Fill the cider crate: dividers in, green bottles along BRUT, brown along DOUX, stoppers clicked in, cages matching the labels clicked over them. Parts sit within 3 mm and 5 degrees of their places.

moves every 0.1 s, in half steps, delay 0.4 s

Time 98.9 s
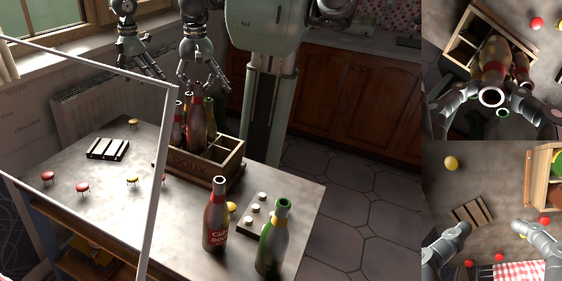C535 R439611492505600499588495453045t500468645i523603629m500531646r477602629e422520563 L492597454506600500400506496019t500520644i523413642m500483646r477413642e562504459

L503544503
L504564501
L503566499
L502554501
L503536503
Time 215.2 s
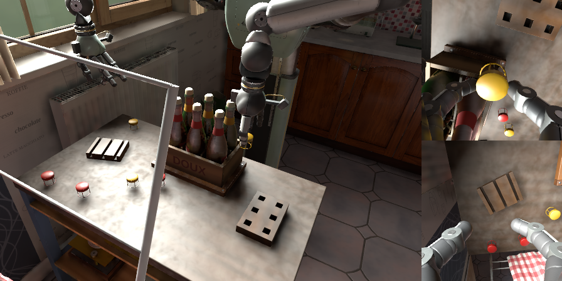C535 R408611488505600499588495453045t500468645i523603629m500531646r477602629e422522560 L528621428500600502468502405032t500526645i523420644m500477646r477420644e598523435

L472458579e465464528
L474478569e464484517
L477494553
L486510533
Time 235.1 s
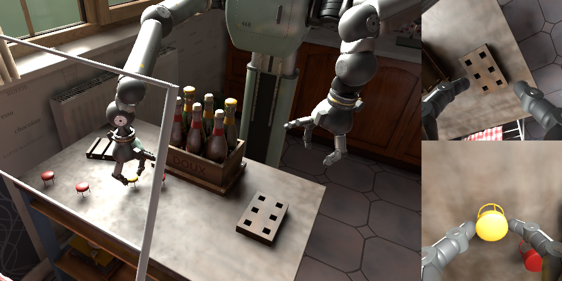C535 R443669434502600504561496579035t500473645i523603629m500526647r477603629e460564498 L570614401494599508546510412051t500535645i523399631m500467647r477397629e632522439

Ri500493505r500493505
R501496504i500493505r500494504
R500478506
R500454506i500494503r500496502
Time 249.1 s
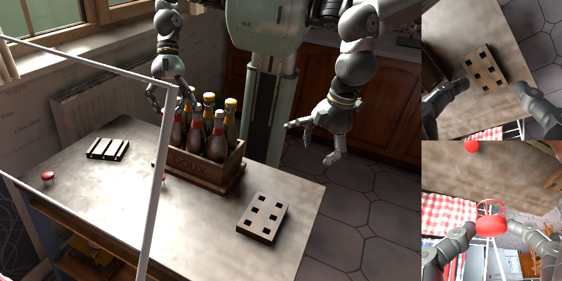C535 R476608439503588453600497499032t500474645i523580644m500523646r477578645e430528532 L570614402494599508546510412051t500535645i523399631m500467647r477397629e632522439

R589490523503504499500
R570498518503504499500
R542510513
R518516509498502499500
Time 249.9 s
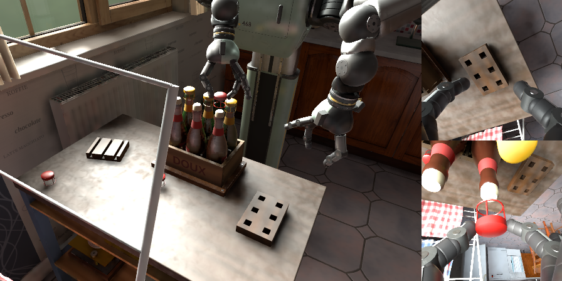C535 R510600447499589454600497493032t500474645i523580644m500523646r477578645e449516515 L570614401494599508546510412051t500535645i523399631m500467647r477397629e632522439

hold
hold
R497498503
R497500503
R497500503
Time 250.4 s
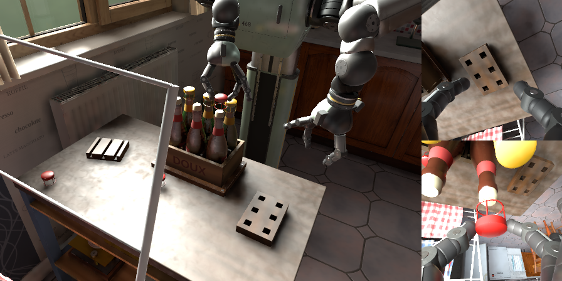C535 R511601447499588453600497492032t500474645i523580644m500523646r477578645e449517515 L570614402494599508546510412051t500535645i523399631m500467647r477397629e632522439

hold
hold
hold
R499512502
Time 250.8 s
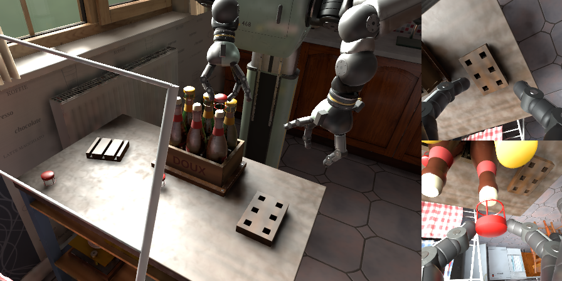C535 R510601447499588453600497492032t500474645i523580644m500523646r477578645e449517515 L570614401494599508546510412051t500535645i523399631m500467647r477397629e632522439

R499526502
R501532503
R499532502
R499530504
R501524504
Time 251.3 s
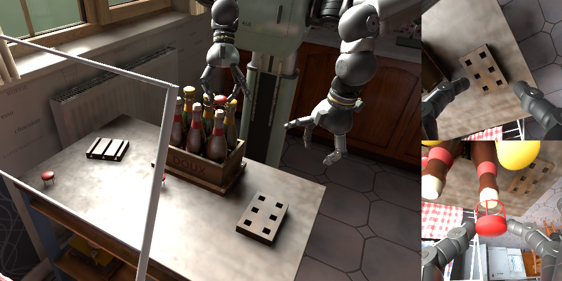C535 R510603447499588453600497492032t500474645i523580644m500523646r477578645e449517514 L570614402494599508546510412051t500535645i523399631m500467647r477397629e632522439

R501512504
hold
hold
R499500504t500505499i500499500m500493499
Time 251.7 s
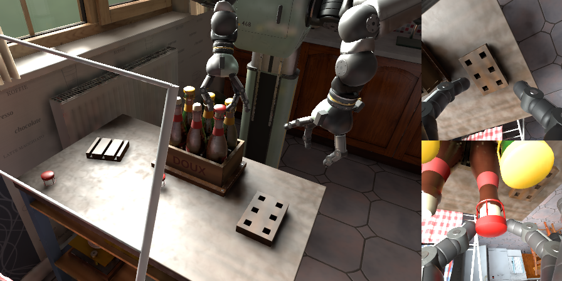C535 R510610447499588453600497492032t500474645i523580644m500523646r477578645e449522512 L570614401494599508546510412051t500535645i523399631m500467647r477397629e632522439

Rt500501500i500501500m500499500
R499502502t500499500i500501500m500501500
R499502502
Rt500499500i500499500m500500499
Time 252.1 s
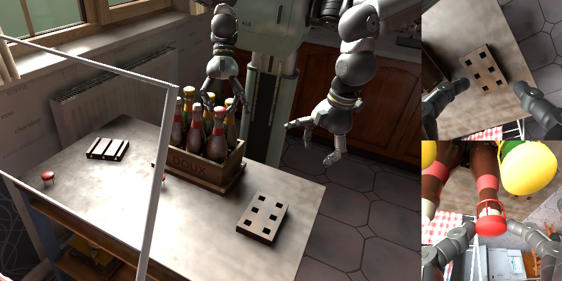C535 R510611447499588453600497492032t500474645i523580645m500523646r477578645e449523512 L570614401494599508546510412051t500535645i523399631m500467647r477397629e632522439

R499500504t500499500m500501500
R499498504t500495500i500501499m500505500r500502499
R501492504t500491500i500512493m500508500r500512494e504492501
R501478503t500493500i500515491r500514492
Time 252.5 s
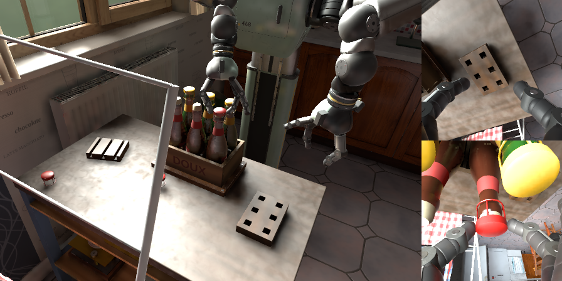C535 R510612447499588453600497492035t500472645i523581644m500525646r477578645e449523511 L570614401494599508546510412051t500535645i523399631m500467647r477397629e632522439

R503466503t500496500i500515490m500504500r500514492
R516470502499498496500i500512491r500513491
R531484502500494489500i500509493r500511492
R535496502498494487500r500508494
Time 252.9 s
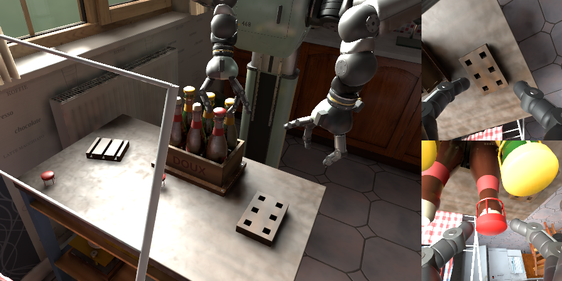C535 R510611447499588453600497492046t500467645i523586641m500531646r477584642e449522512 L570614401494599508546510412051t500535645i523399631m500467647r477397629e632522439

R529502502500494489500i500503497
R518504502
R508506503i500501499r500501499
R501510504r500502498
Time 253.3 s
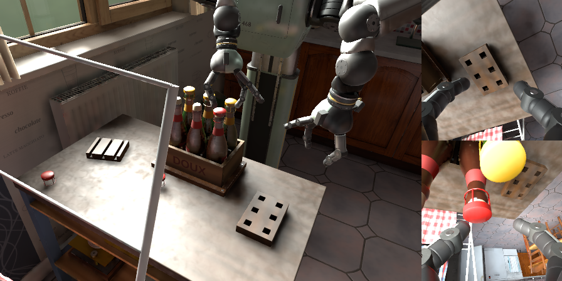C535 R515606447505588453600492495050t500465645i523600631m500533646r477600632e449521513 L570614402494599508546510412051t500535645i523399631m500467647r477397629e632522439

R499512504
R499516504501500498500
R501518504
R501522504
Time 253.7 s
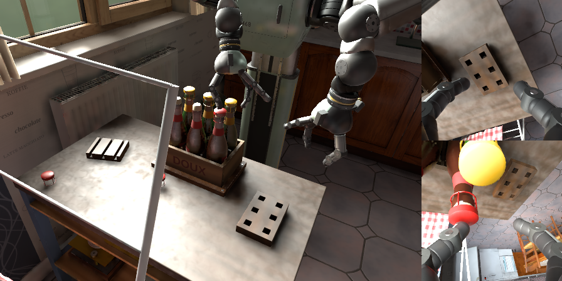C535 R519607446509588453599489497051t500464645i523602629m500533646r477601631e449522512 L570613402494599508546510412051t500535645i523399631m500467647r477397629e632522439

R501522504t500500501
R501522504
hold
Rt500500502
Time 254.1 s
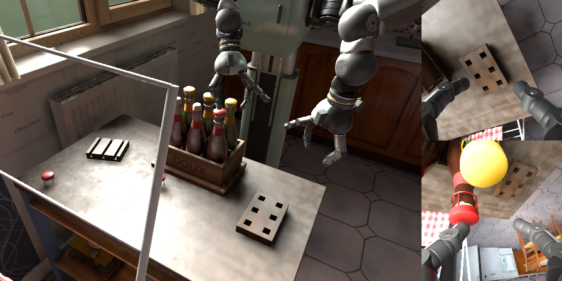C535 R518607446508587452599490497050t500465644i523602629m500533646r477601631e449523511 L570614402494599508546510412051t500535645i523399631m500467647r477397629e632522439

hold
R501520504
R501510504
R499498502505504493500
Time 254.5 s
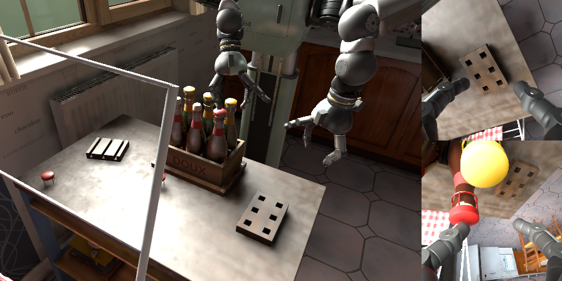C535 R518607446507587452600491497050t500465644i523602629m500533646r477601631e450523511 L570614402494599508546510412051t500535645i523399631m500467647r477397629e631522439

R494490500505512493500e501492504
R484484497506518496500
R470486489509526499500
R453494483511532500500t500500499
R443504480511534498500
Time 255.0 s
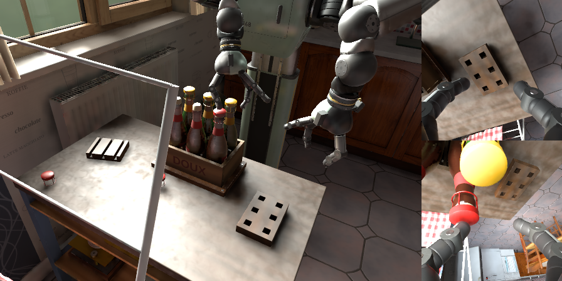C535 R518607446507588453599490495050t500465646i523602629m500533646r477601631e450522511 L570614401494599508546510412051t500535645i523399631m500467647r477397629e631522439

R440512479511536498500
R443520482511536498500
R447524483511536498500e512502489
R450528486512536496500e516494491
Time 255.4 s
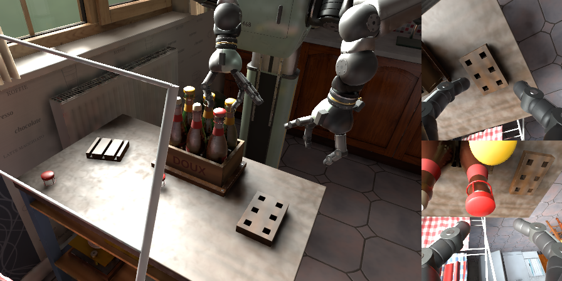C535 R512605444500591458597490477050t500465646i523602629m500533646r477601631e452520511 L570613402494599508546510412051t500535645i523399631m500467647r477397629e632522439

R452530487510536495500e513506488
R449534488510536495500e509516486
R448536486511534493500e511512487
R448538484509534493500e509516486
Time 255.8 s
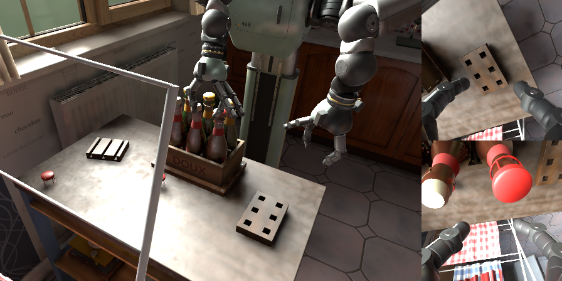C535 R498610438491595469585491448050t500465645i523602629m500533646r477601631e453521509 L570614401494599508546510412051t500535645i523399631m500467647r477397629e632522439

R448540484509534493500
R450546486509536493500
R448552490507536492500
R449560495506534489500
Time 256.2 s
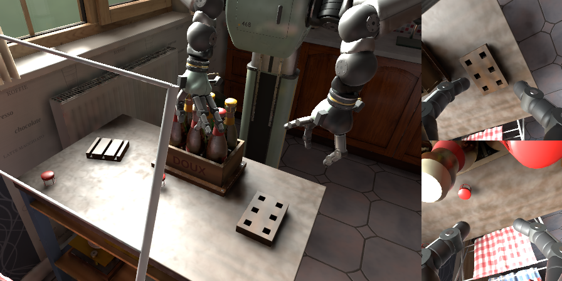C535 R487618435488597480568493427050t500465645i523602629m500533646r477601631e455523507 L570614401494599508546510412051t500535645i523399631m500467647r477397629e632522439

R449570501506534489500
R452582511506534489500
R460590518504534489500
R470594519503530491500
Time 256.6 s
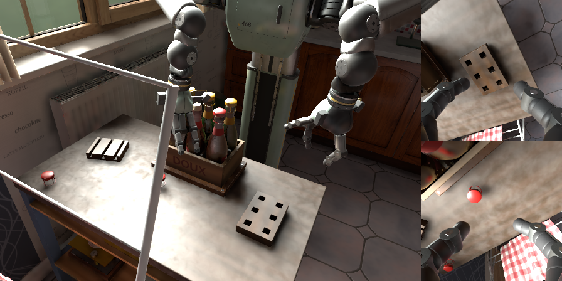C535 R476629432490599490545495411050t500465645i523602629m500533646r477601631e455531504 L570614401494599508546510412051t500535645i523399631m500467647r477397629e632522439

R477590517503526492500
R487570512500520494500
R495548509499514496500
R499524504
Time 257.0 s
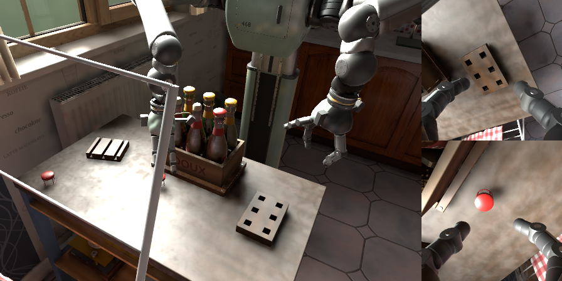C535 R467648434497600496521497402050t500465645i523602629m500533646r477601631e451544503 L570614401494599508546510412051t500535645i523399631m500467647r477397629e632522439

hold
hold
hold
hold
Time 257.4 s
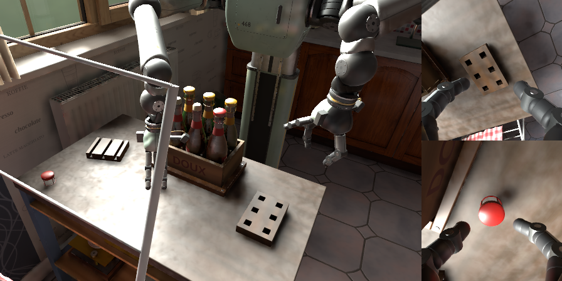C535 R464662436500600498508497400050t500465645i523602629m500533646r477601631e450556504 L570614401494599508546510412051t500535645i523399631m500467647r477397629e632522439

R501512504t500502500m500499500r500502498
R501526504t500505500m500495500
R501532504m500492500
R499526502t500505500m500495500
R499516502t500505500m500495500
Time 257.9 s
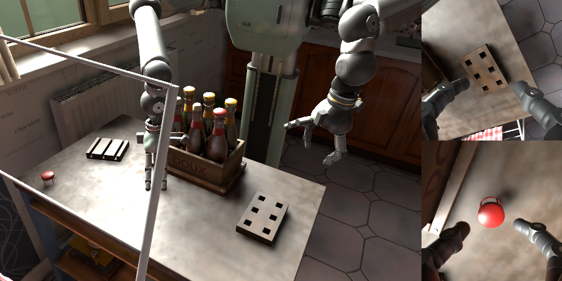C535 R465662436500600497508497400050t500465645i523602629m500533646r477601631e450557504 L570614401494599508546510412051t500535645i523399631m500467647r477397629e632522439

R499504502498500499500t500505500m500496500
Rt500501500m500499500
Rt500505499i500498502m500494499r500501499
Rt500508498i500495504m500489497r500498501
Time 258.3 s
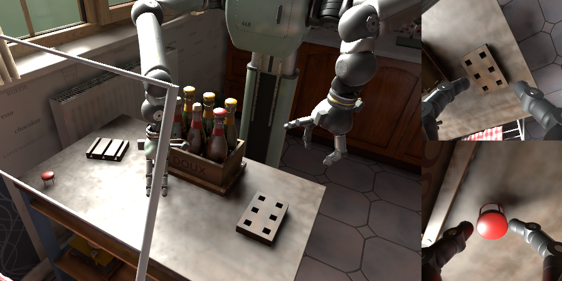C535 R465669436500600497508497400039t500470645i523602629m500527646r477600631e452561503 L570614401494599508546510412051t500535645i523399631m500467647r477397629e632522439

Rt500509497i500494505m500486496r500495504
Ri500494505r500494505
Rt500509498i500494505m500486496r500495504
R501494504i500493505r500497502
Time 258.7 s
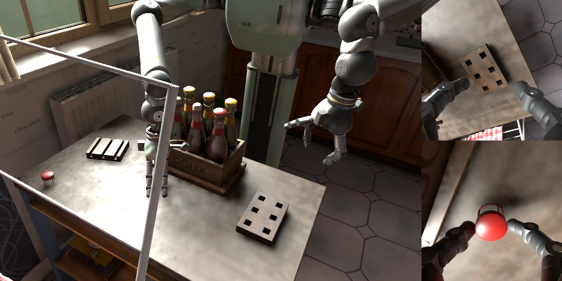C535 R465669436501600497508497400034t500473645i523602630m500524646r477600632e451561503 L570614402494599508546510412051t500535645i523399631m500467647r477397629e632522439

R499480504i500493505r500497502
R499460502i500493504
R503434503i500493504r500498501e494456500
R507416505i500493504r500497502
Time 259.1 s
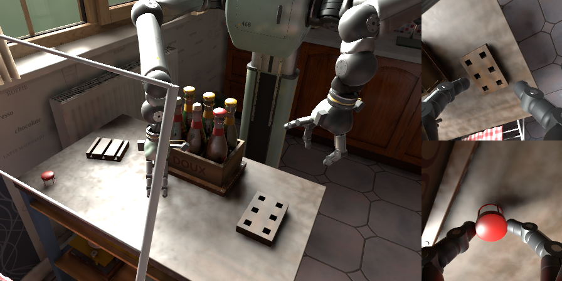C535 R465669436501600497508497400032t500474644i523595636m500523646r477592638e451561503 L570614401494599508546510412051t500535645i523399631m500467647r477397629e632522439

R513404507i500493504
R518400509i500494503r500497502
R524398511r500499500e500442506
R527400514e506428508
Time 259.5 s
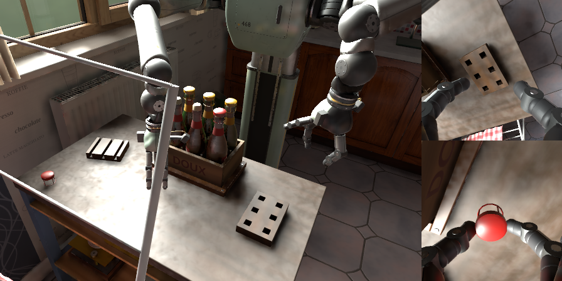C535 R465659436500600496508496400032t500474645i523586641m500523646r477589640e450556504 L570614401494599508546510412051t500535645i523399631m500467647r477397629e632522439

R529402519501500498500i500498501r500499500e507426511
R530404523r500496502e510424514
R530402523e515418518
R529404525r500495502e519422519
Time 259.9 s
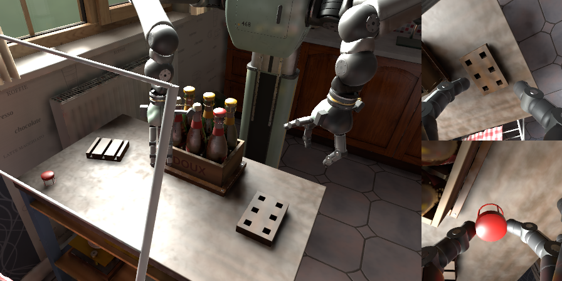C535 R469637437500600496508496400032t500474645i523580644m500523646r477586642e447543507 L570614401494599508546510412051t500535645i523399631m500467647r477397629e632522439

R534406529e518430521
R539414533r500497501e519434524
R544432539r500497501e515446522
R549454541e509466518
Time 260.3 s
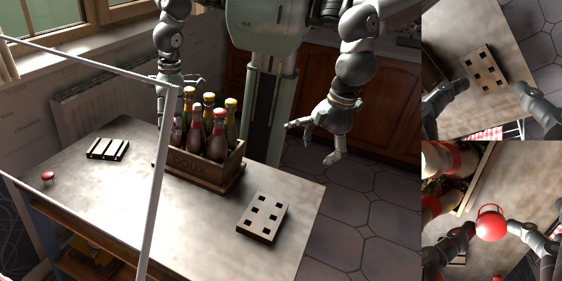C535 R476616442501600496508496400032t500474645i523578645m500523646r477583643e448525511 L570614402494599508546510412051t500535645i523399631m500467647r477397629e632522439

R547478540501500498500e503486510
R541496535
R526510524
R512516513
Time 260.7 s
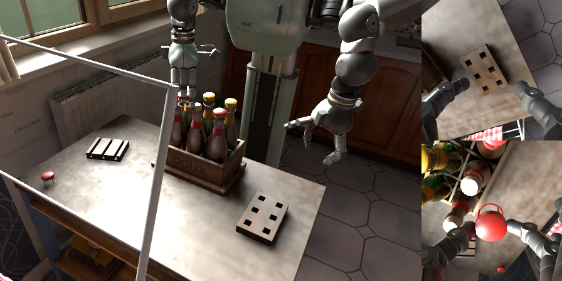C535 R484601447501600496508496400032t500474645i523578645m500523646r477579644e452511517 L570614401494599508546510412051t500535645i523399631m500467647r477397629e632522439

R504512506
hold
hold
R499498504498500499500
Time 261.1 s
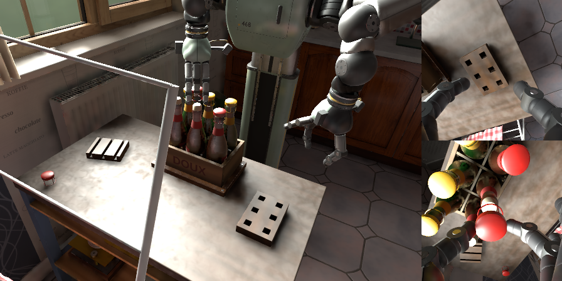C535 R492600454501600497508496400032t500474645i523578645m500523646r477578645e452509518 L570614402494599508546510412051t500535645i523399631m500467647r477397629e632522439

hold
hold
R499512502
R498526499
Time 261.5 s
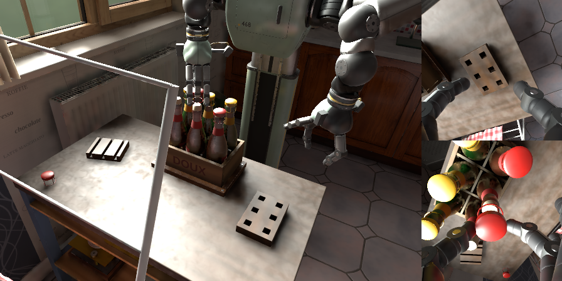C535 R493601454502600497508497400032t500474645i523578645m500523646r477578645e451510518 L570614401494599508546510412051t500535645i523399631m500467647r477397629e632522439

R498534499
R499532502
R501528504
R501522504
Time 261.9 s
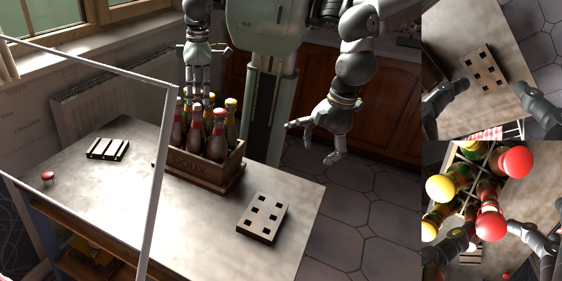C535 R493603454502600496508496400032t500474645i523578645m500523646r477578645e451510518 L570614402494599508546510412051t500535645i523399631m500467647r477397629e632522439

R499514504
hold
hold
hold
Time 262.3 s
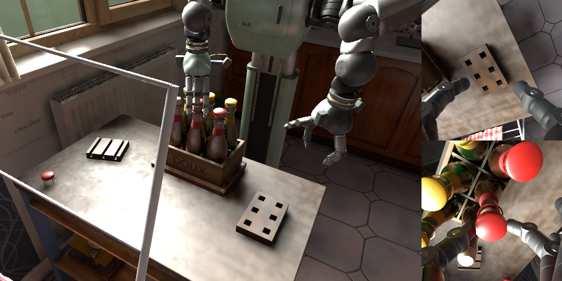C535 R493610454502600496508496400032t500474645i523578645m500523646r477578645e450514516 L570614401494599508546510412051t500535645i523399631m500467647r477397629e632522439

Rt500505499m500493498
R499500502t500501500m500499500
R499502502t500499500m500501500
R499502504
R499502504t500499500m500501500
Rt500499500i500502499m500501500r500502499
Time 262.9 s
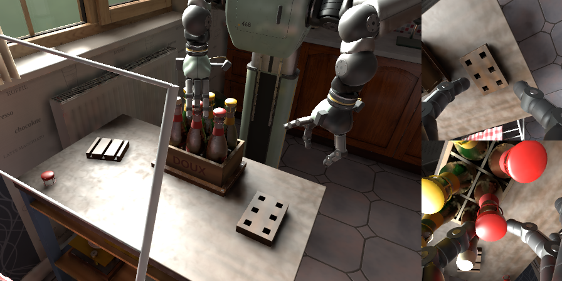C535 R493611454502600496508496400032t500474645i523578645m500523646r477578645e450516515 L570614401494599508546510412051t500535645i523399631m500467647r477397629e632522439

R499498504t500495500i500503499m500505500r500503499
R499492502t500491500i500513493m500508500r500514493
R499478502t500493500i500514492r500517491e508484503
R500464500t500496500i500513491r500516490
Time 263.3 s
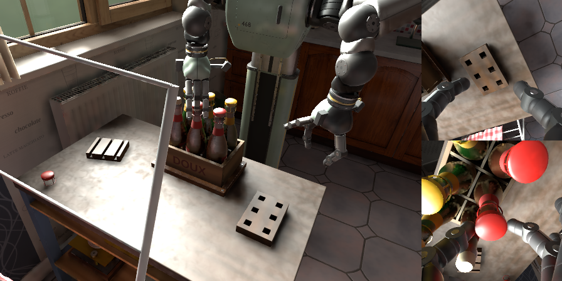C535 R493612454502600496508496400035t500472645i523578645m500525646r477578645e449516515 L570614401494599508546510412051t500535645i523399631m500467647r477397629e632522439

R503470486494500500500i500512491r500511492
R503484473490500499500i500510492
R503496467488500498500
R504502472489500500500i500504497r500504496
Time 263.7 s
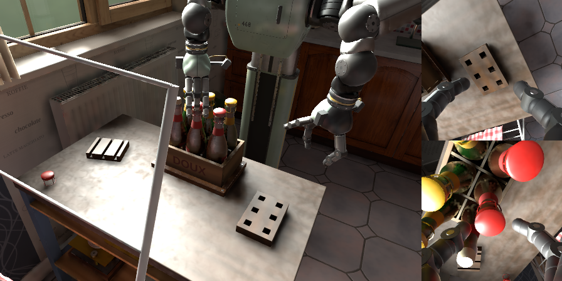C535 R493609454502600496508496400049t500465645i523590639m500532647r477592638e450514516 L570614401494599508546510412051t500535645i523399631m500467647r477397629e632522439

R502506484494500500500
R501506498i500501499r500503497
R499506504
R499510504
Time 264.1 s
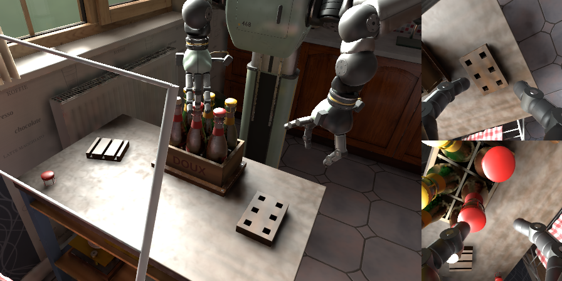C535 R493606448503599489508489401050t500465645i523601631m500533647r477600632e451513516 L570614401494599508546510412051t500535645i523399631m500467647r477397629e632522439

R499512504
R499516504r500504496
R499518502
R499520502t500498501
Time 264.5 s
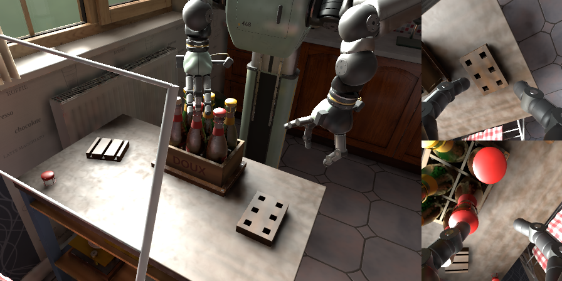C535 R494607446503599488508487401050t500465645i523602630m500533647r477599632e451514515 L570613402494599508546510412051t500535645i523399631m500467647r477397629e632522439

R499520502t500498501
Rt500497502
hold
hold
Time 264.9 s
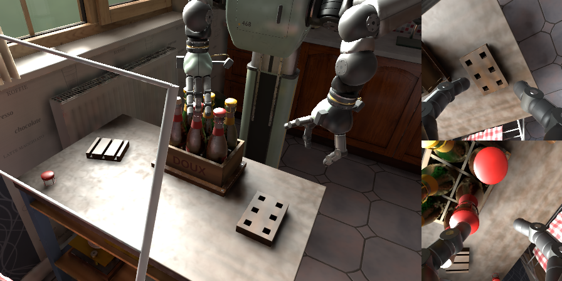C535 R494607446502599488508488401049t500466644i523602629m500533647r477600632e451514514 L570613402494599508546510412051t500535645i523399631m500467647r477397629e632522439

R497506501496500501500t500496502
R495494502496498501500
R478490501497496503500
R460488501497492508500e496486511
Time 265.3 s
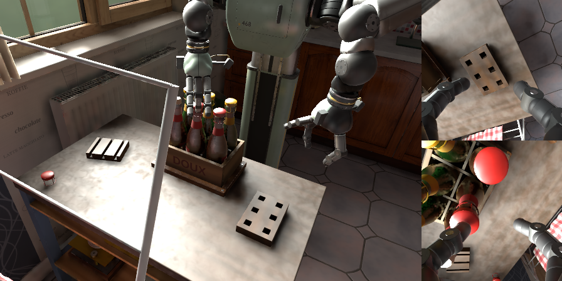C535 R494607446502599489508489401049t500466644i523602629m500533647r477600632e452515514 L570614402494599508546510412051t500535645i523399631m500467647r477397629e631522439

R437496499499490508500t500501500e493490513
R421508496499490510500t500502499e488500511
R407520493500488511500e482510509
R401528491500488511500e483514507
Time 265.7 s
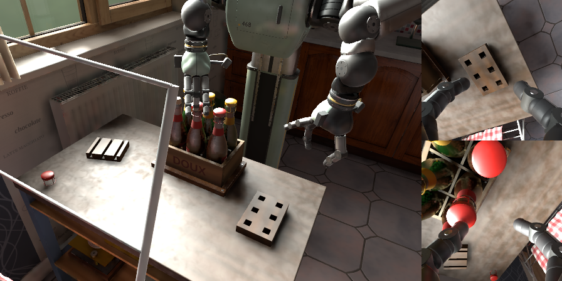C535 R491606445500599489510489401053t500463646i523602629m500533647r477600632e452514514 L570614401494599509546510412051t500535645i523399631m500467647r477397629e632522439

R401536493500488511500e483518505
R405538494498488512500e484520503
R405540492498488512500e481528500
R407542493498486512500e475544498
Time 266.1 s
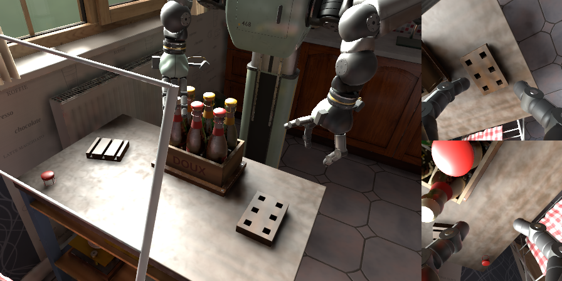C535 R473609444494599488520490403051t500464645i523602629m500533647r477600632e449513517 L570613402494599508546510412051t500535645i523399631m500467647r477397629e632522439

R407548493498486512500
R407550493498486512500e477548498
R407550493497486514500e477552498
R409548493495488513500e476556502
